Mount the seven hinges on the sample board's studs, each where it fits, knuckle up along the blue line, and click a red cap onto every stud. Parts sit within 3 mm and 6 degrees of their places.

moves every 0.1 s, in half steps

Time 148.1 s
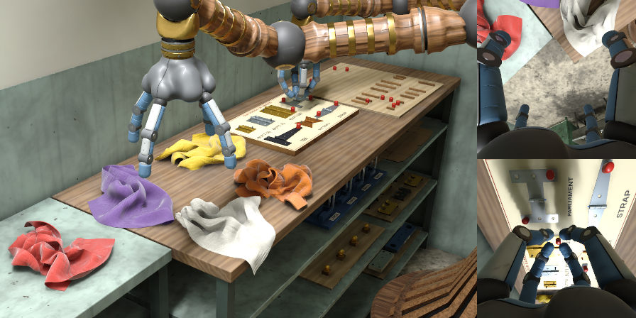C525 R551665736500600501514501401021t500479679i521500679m500520678r480500679e641601787 L474620520500600500549500587195t500610679i610500679m500390679r390500679e528590599

R550490594e568492539
R551498597e570494536
R551500597
R552500595
R552500595
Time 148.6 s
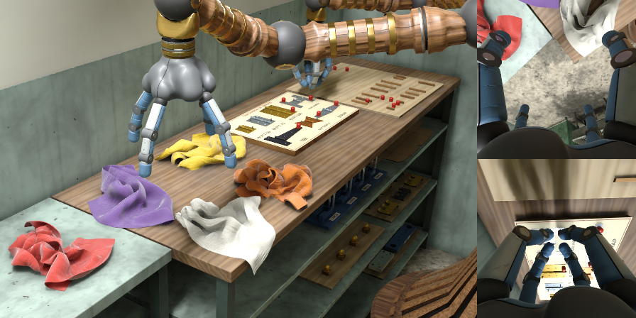C525 R565665762500600500514500401021t500479679i521500679m500520678r480500679e662600797 L474620520500600500549500587195t500610679i610500679m500390679r390500679e528590599

R551498597e566492521
R551498597e563488519
R551498597e561494515
R549500595e558494512
R549498595e555492510
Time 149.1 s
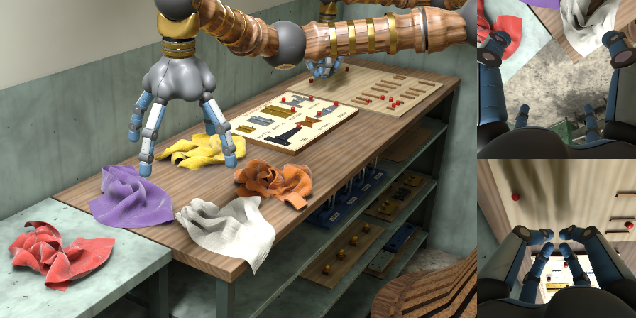C525 R578665789500600500514500401021t500479679i521500679m500520678r480500679e681598802 L474620520500600500549500587195t500610679i610500679m500390679r390500679e528590599

R552498595e551492508
R552498595e545492506
R552500595e541490505
R549498595e539488504
R549498595
